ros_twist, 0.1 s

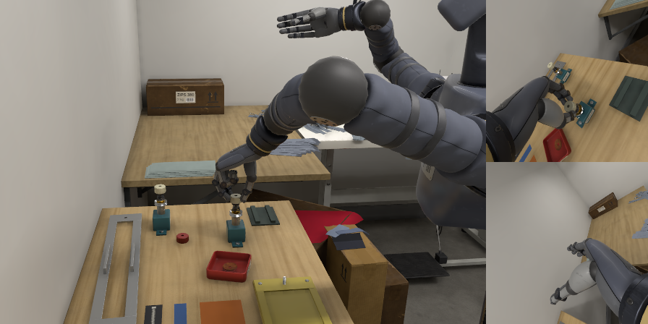R 462 -291 462, 91 37 -17, 37 -93 -4, 96, tips 15 -12 123, 21 106 124, 4 106 125, -13 107 122, -28 104 102. L 533 52 107, 0 1 -100, -98 22 0, 18, tips 16 -31 124, 24 -64 125, 6 -63 125, -10 -43 56, -22 -42 51. Base. Camera 345 1055 545, 16 -93 -33, -98 -17 1

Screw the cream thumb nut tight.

right_twist: {linear: {x: 0.000, y: 0.000, z: 0.000}, angular: {x: 0.00, y: 0.00, z: 0.00}}
right_gripper: {position: 0.096}
right_thumb: {thumb_x: 0.000, thumb_y: 0.000, thumb_z: 0.000}
right_index: {index_x: 0.000, index_y: 0.000, index_z: 0.000}
right_middle: {middle_x: 0.000, middle_y: 0.000, middle_z: 0.000}
right_ring: {ring_x: 0.000, ring_y: 0.000, ring_z: 0.000}
right_little: {little_x: 0.000, little_y: 0.000, little_z: 0.000}
left_twist: {linear: {x: 0.000, y: 0.003, z: 0.001}, angular: {x: -0.01, y: -0.01, z: -1.34}}
left_gripper: {position: 0.003}
left_thumb: {thumb_x: 0.000, thumb_y: 0.000, thumb_z: 0.000}
left_index: {index_x: 0.000, index_y: 0.000, index_z: 0.000}
left_middle: {middle_x: 0.000, middle_y: 0.000, middle_z: 0.000}
left_ring: {ring_x: 0.000, ring_y: 0.000, ring_z: 0.000}
left_little: {little_x: 0.000, little_y: 0.000, little_z: 0.000}
cmd_vel: {linear: {x: 0.000, y: 0.000}, angular: {z: 0.00}}
